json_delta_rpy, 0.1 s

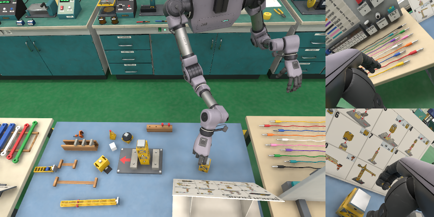R 653 -242 857, 0 -1 -100, 84 -54 1, 53, tips 15 13 124, 24 81 125, 5 81 125, -11 40 66, -27 37 60. L 396 329 968, 0 0 -100, -100 0 0, 96, tips 15 12 123, 26 -105 124, 5 -106 125, -16 -106 122, -40 -102 103. Base. Camera 1028 -508 1802, -61 12 -79, 24 97 -4

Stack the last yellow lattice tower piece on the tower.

{"right": {"position": {"x": 2.4, "y": 3.7, "z": -9.3}}}
